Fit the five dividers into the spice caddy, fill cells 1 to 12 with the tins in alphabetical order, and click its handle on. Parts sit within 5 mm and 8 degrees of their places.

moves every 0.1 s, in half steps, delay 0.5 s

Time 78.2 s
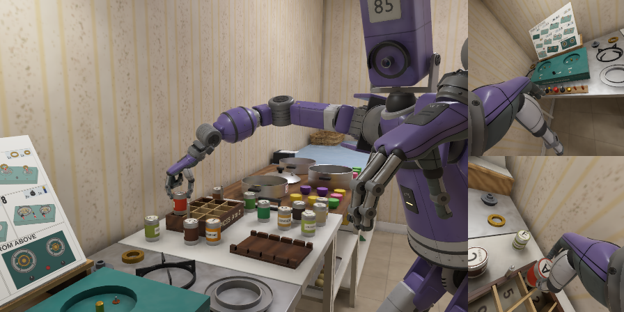C510 R455585542501600500401501486025t515519624i515573625m506545563r490542556e544517576 L551536356500600500599500515096t515512623i521394624m504394625r487393622e623545354

hold
R500502500
hold
hold
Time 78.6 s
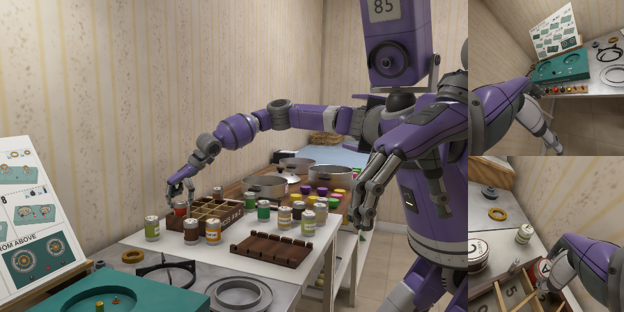C510 R455593542501600500401501486025t515519624i515573625m506545563r490542556e543520575 L551536356500600500599500515096t515512623i521394624m504394625r487393622e623545354

Rt501509499i501491499
Rt501500500i500499500
Rt500499500i500501500
Rt500499500i500502500
Rt500498500i500502500
Rt500497500i500502500
Rt500493500i500507500m500499504r500499504
Rt500495500i500506500m500500506r500499505
Rm500500506r500500506
Rm500500506r500499506
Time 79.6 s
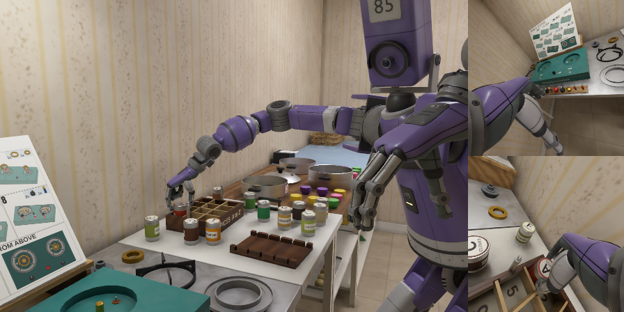C510 R455594542501600500401501486028t515517624i515576625m506545563r490542556e543521575 L551536356500600500599500515096t515512623i521394624m504394625r487393622e623545354

R500498500m500499505r500499505
R500496500
R504482502m500500502
R510464507
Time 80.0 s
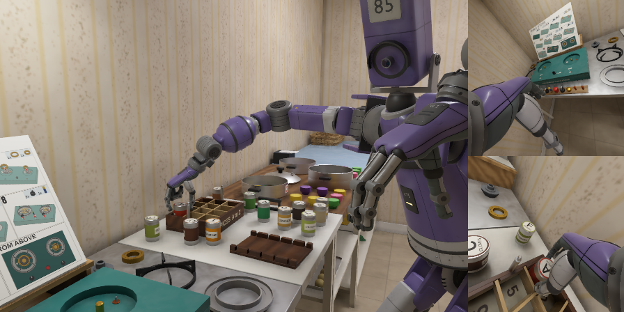C510 R455594542501600500401501486037t515511625i515582625m506544568r490541560e542521575 L551536356500600500599500515096t515512623i521394624m504394625r487393622e623545354

R529458520e530476530
R555468538
R576480554
R586490561
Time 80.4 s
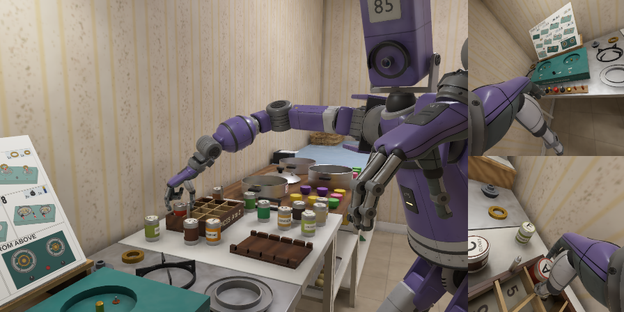C510 R455593542501600500401501486037t515511624i515582625m506543574r490540566e543520575 L551536356500600500599500515096t515512623i521394624m504394625r487393622e623545354

R584494561
R584496561
R586498561
R584498559500500500500
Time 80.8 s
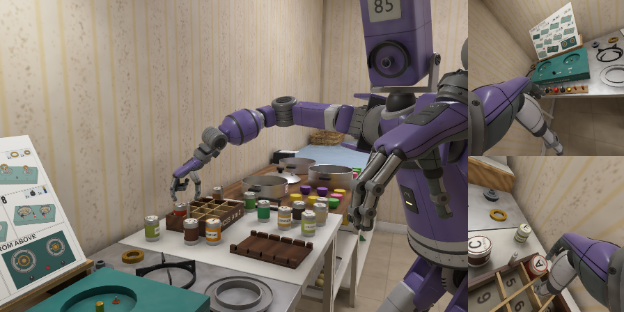C510 R463586548501600500401501486038t515511624i515582625m506544574r490540566e554517586 L551536356500600500599500515096t515512623i521394624m504394625r487393622e623545354

R584502561
R582504558
R584508559e602544510
R582510558
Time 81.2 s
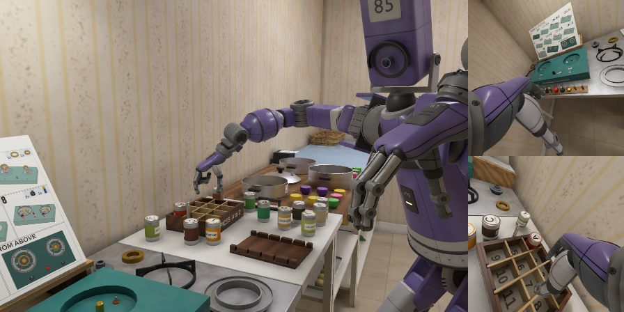C510 R482584561501600500401501486038t515511624i515582625m506544574r490540566e575522598 L551536356500600500599500515096t515512623i521394624m504394625r487393622e623545354

R569518547
R555530538
R530526524500500500500
R511512511
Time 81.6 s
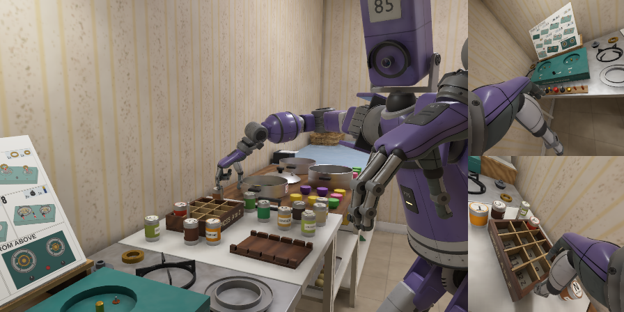C510 R501585574500600500401500486038t515511624i515582625m506544574r490540566e598531603 L551536356500600500599500515096t515512623i521394624m504394625r487393622e623545354

hold
hold
hold
hold
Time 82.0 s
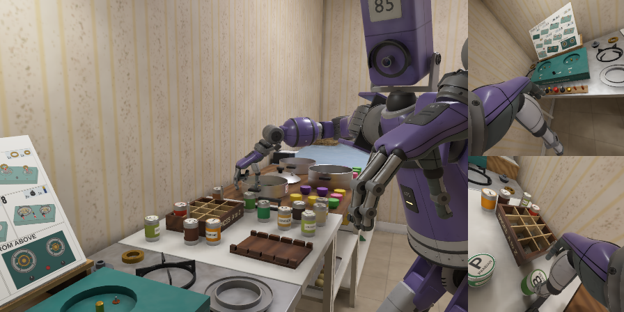C510 R514589584500600500401500486038t515511624i515582625m506544574r490540566e611536602 L552536356500600500599500515096t515512623i521394624m504394625r487393622e623545354

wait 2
R500516498
R500530498
R500532498e498504500
R500526498e498506500
R500514500e500502500
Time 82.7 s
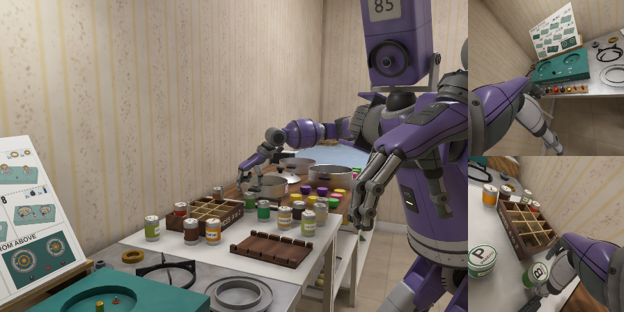C510 R515590585500600500401500486038t515511624i515582625m506544574r490540566e612536602 L551536356500600500599500515096t515512623i521394624m504394625r487393622e623545354

R500504500e500500500
hold
hold
Rt500502500i500497500
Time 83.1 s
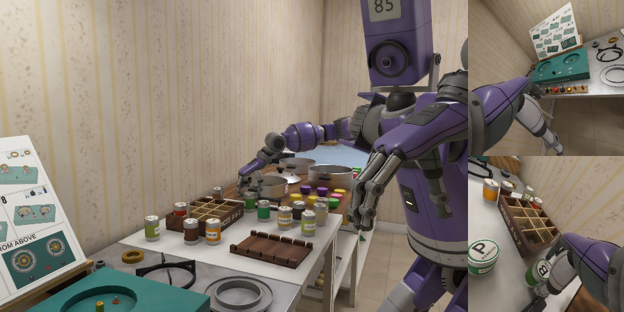C510 R515596584500600500401500486038t515511624i515582625m506544574r490540566e611536602 L551536356500600500599500515096t515512623i521394624m504394625r487393622e623545354

Rt500508500i500495500
Rt500510500i500495500
Rt500504500i500495500
Rt500503500i500495500
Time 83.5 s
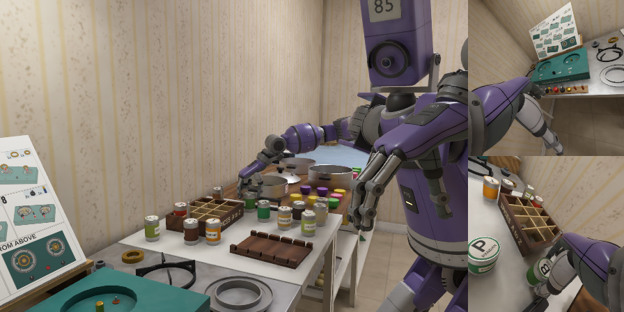C510 R515597584500600500401500486037t515511624i515582625m506544574r490540566e611536602 L551536356500600500599500515096t515512623i521394624m504394625r487393622e623545354

Rt500499500i500498500
Rt501506499i501494499m500500499
Rt501513498i501488498m500500497r500500497
R500496500t501518497i502484497
R498470498m500500497r500500497
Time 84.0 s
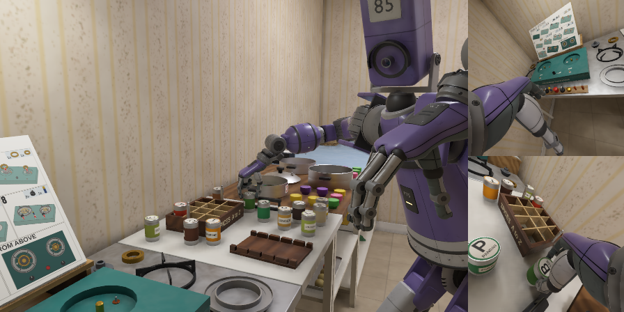C510 R515597584500600500401500486027t515518625i515576625m506544574r490540566e611536602 L551536356500600500599500515096t515512623i521394624m504394625r487393622e623545354

R494442494t501518496i502483496m500500497r500500497
R486426479500498500500m500500497e484498501
R473418464500496500500m500500497r500500497
R456428452500496500500m500500497r500501497
R442442443
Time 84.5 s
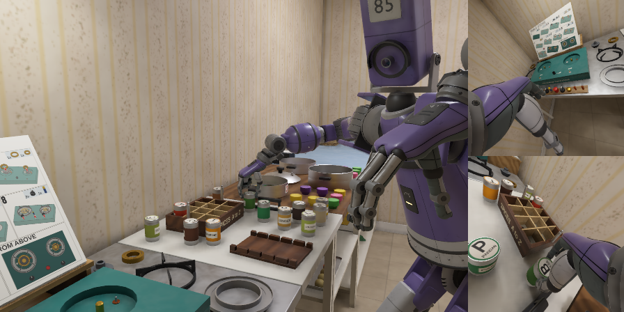C510 R515594584500600500401500486024t515520624i515574625m506544571r490540563e611536602 L551536356500600500599500515096t515512623i521394624m504394625r487393622e623545354

R428458442500496500500m500500497r500501498
R420470446
R414480449500496500500m500500497r500501498
R411486453
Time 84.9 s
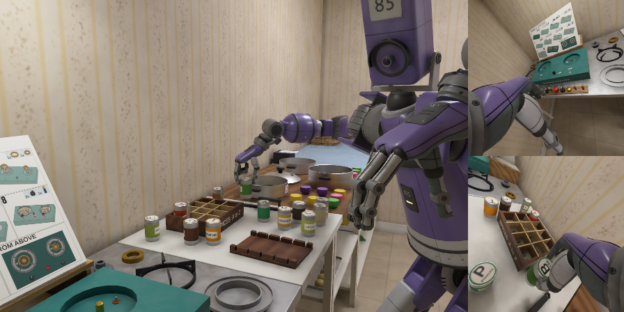C510 R509578577500600500401500484024t515520624i515574625m506544567r490541559e604533603 L552536356500600500599500515096t515512623i521394624m504394625r487393622e623545354

R407492459500496502500
R406498465
R408504469500498502500
R416510475500498502500e423480454
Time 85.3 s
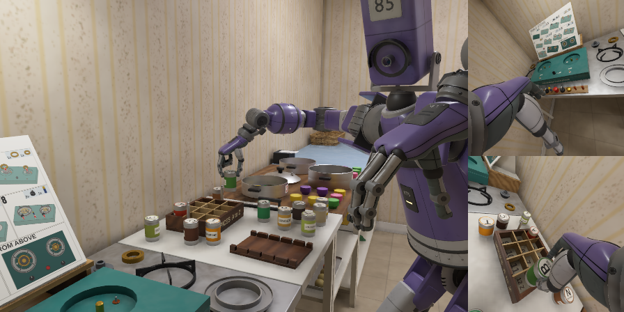C510 R492571565501600500402501482024t515520624i515574625m506544564r490542557e584523601 L551536356500600500599500515096t515512623i521394624m504394625r487393622e623545354

R431520481500496502500e439490459
R455524491e458500471
R478518498
R492502499
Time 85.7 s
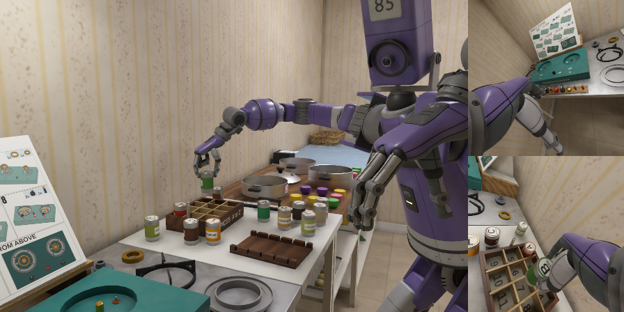C510 R472570557501600500402501480024t515520624i515574625m506544563r490542556e564517592 L551536356500600500599500515096t515512623i521394624m504394625r487393622e623544354

R500500500
hold
hold
hold
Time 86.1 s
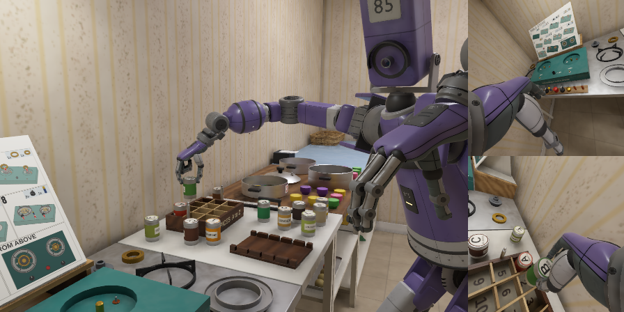C510 R461574554500600500402500478024t515520624i515574625m506544563r490542556e554516585 L551536356500600500599500515096t515512623i521394624m504394625r487393622e623545354

hold
R502520502
R502538504500500498500
R500542504
R498534502
R500530500
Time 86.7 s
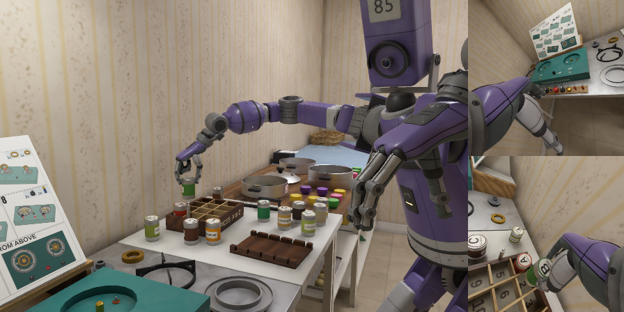C510 R461574554500600500402500478024t515520624i515574625m506544563r490542556e554516585 L551536356500600500599500515096t515512623i521394624m504394625r487393622e623545354

R502526500
R502532500
R500540500
R500540500
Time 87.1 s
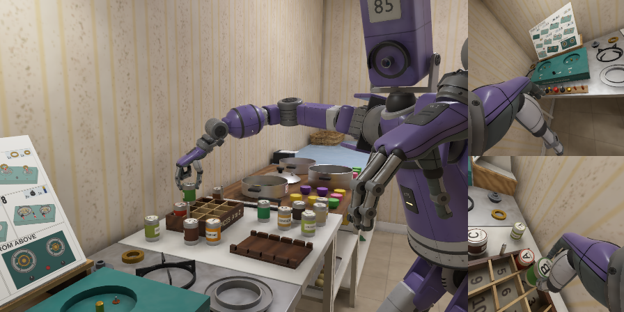C510 R461582554501600500402501478024t515520624i515574625m506544563r490542556e553519585 L551536356500600500599500515096t515512623i521394624m504394625r487393622e623545354

R500532500
R500516500e494500496
R500506500
hold
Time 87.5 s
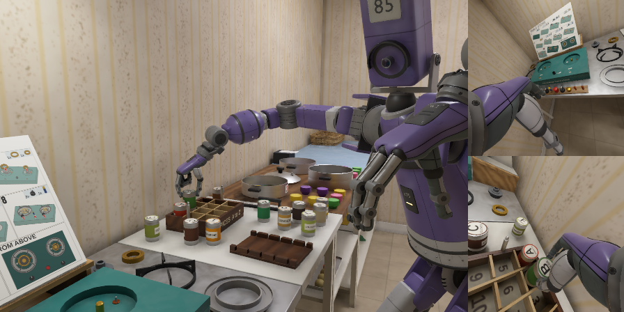C510 R461588555501600500402501478024t515520624i515574625m506544563r490542556e552521584 L551536356500600500599500515096t515512623i521394624m504394625r487393622e623545354

hold
hold
Rt501509499i501491499m500501500
Rt500499500i500499500m500499500
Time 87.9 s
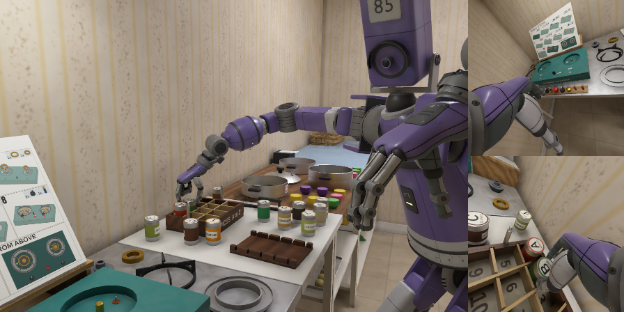C510 R461594555501600500402501478024t515520624i515574625m506544563r490542556e551522584 L551536356500600500599500515096t515512623i521394624m504394625r487393622e623545354

Ri500501500m500499500
Rt500499500i500501500m500499500
Rt500498500i500502500m500501500
Rt500497500i500502500
Rt500493500i500507500m500500504r500499504
Ri500506500m500499507r500498506
Ri500504500m500499509r500498506
Rr500499506
R500498500m500501504
R500496500m500501502r500500503
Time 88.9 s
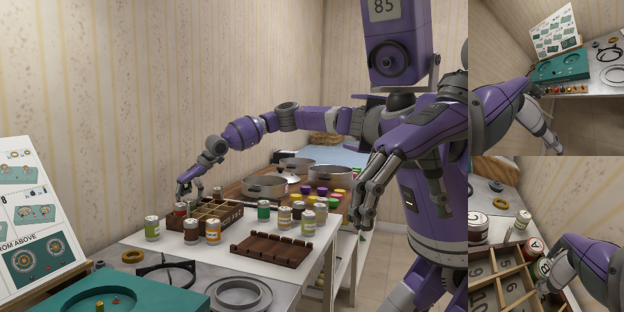C510 R461594555501600500402501478032t515515624i515579625m506544564r490542557e551522584 L551536356500600500599500515096t515512623i521394624m504394625r487393622e623545354

R500484498
R500464494500498500500m500500501
R502456474500492500500
R508464442500486500500
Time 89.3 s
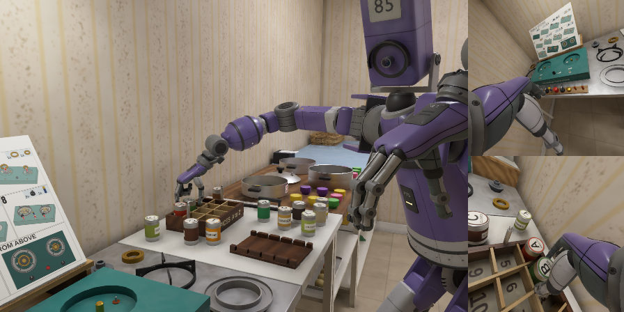C510 R461594555501600500402501478037t515511624i515583625m506543573r490540565e551522584 L551536356500600500599500515096t515512623i521394624m504394625r487393622e623545354

R512476419500482500500
R513486409500480500500e479486480
R513494407500480500500e476486476
R513498407500480500500e472492472
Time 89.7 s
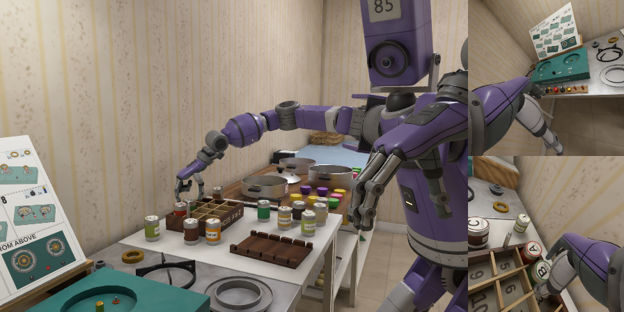C510 R461588552500600500403500475038t515510624i515583625m506544574r490540566e552520584 L551536356500600500599500515096t515512623i521394624m504394625r487393622e623545354

R513504407500480500500e472494470
R513508413498482500500
R512520427498484500500
R508530446500486500500
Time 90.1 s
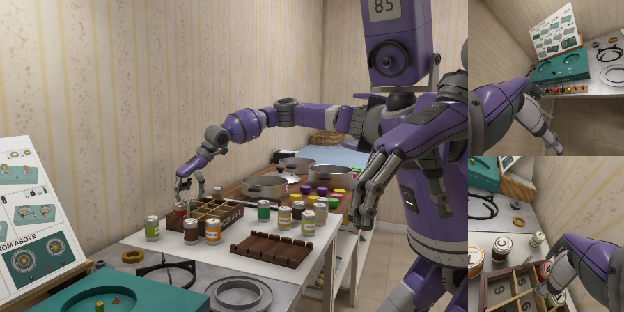C510 R464584533500600500408500462038t515510624i515583625m506544574r490540566e548517580 L551536356500600500599500515096t515512623i521394624m504394625r487393622e623545354

R504528468500492500500
R501514486
hold
hold
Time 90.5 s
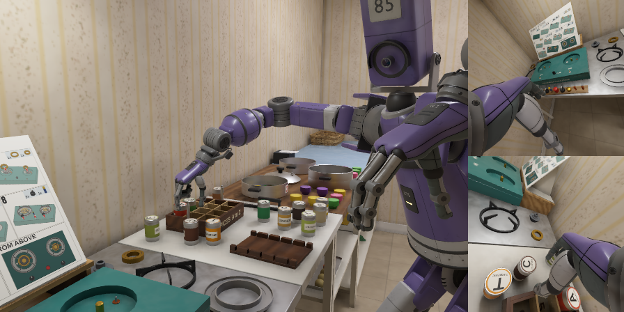C510 R467586514500600500414500449038t515510624i515583625m506544574r490540566e542517574 L551536356500600500599500515096t515512623i521394624m504394625r487393622e623545354

hold
hold
hold
hold
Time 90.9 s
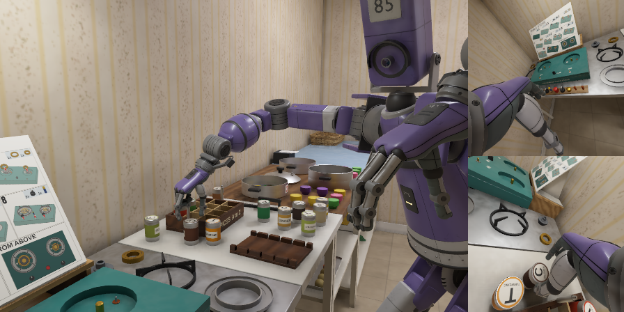C510 R467590510500600500416500446038t515510624i515583625m506544574r490540566e540519571 L551536356500600500599500515096t515512623i521394624m504394625r487393622e623545354

R500516502
R500530502
R500532500
R500526500
R500514500
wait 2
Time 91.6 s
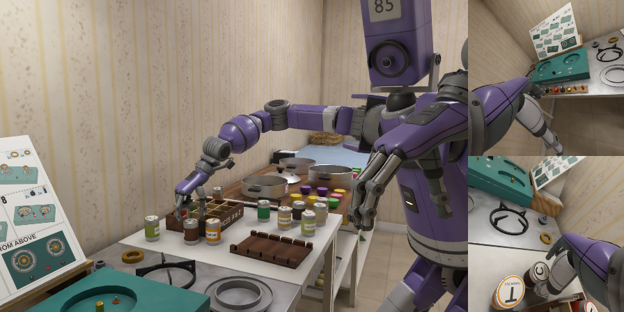C510 R467593510500600500416500446038t515510624i515583625m506544574r490540566e540521571 L551536356500600500599500515096t515512623i521394624m504394625r487393622e623545354

Rt500502500i500497500
Rt500508500i500491500
Rt500501500i500498500
Rt501507500i501493500m500500499r500500499
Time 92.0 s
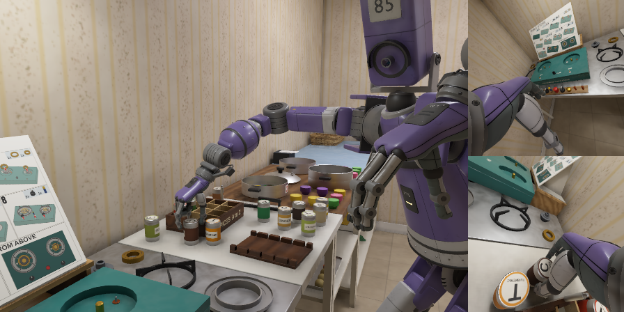C510 R467597510500600500416500446038t515510624i515583625m506544574r490540566e539522571 L551536356500600500599500515096t515512623i521394624m504394625r487393622e623545354

Rt500502500i500497500m500500501r500500501
Rt500504500i500495500
Rt500501500i500499500m500500501r500500501
Rt501507499i501493499m500500498r500500499
Rt501514498i502487498m500500497r500500497
R500500500500498500500t501517497i502483497m500500497
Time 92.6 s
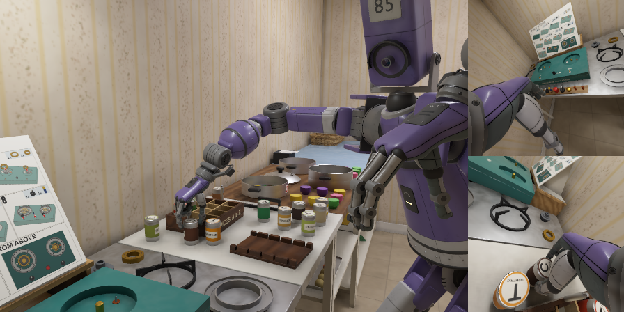C510 R467597510500600500416500446029t515516625i515576625m506544574r490540565e539522571 L551536356500600500599500515096t515512623i521394624m504394625r487393622e623545354

R500494500m500500497r500500497
R502468504500502500500t501518496i502482496m500500497r500500497e506480506
R505438510500506500500m500500497r500500497e513466515
R514420529500510500500m500500497r500500497e531464535
R522418552500510500500m500500497r500500497e544468548
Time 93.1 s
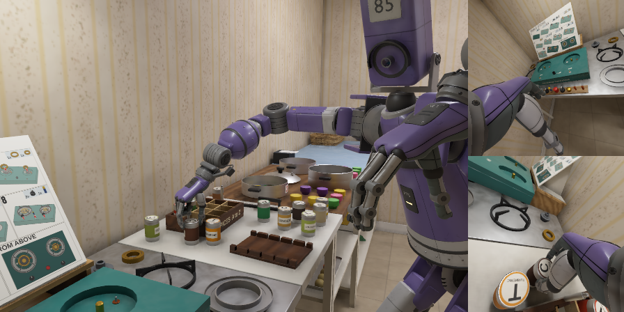C510 R467597510500600500416500446025t515518624i516573625m506544572r490540564e539522571 L551536356500600500599500515096t515512623i521394624m504394625r487393622e623545354

R527430572500510500500
R525448586500512498500m500500497r500501497
R517458598500512500500
R508470603500512500500
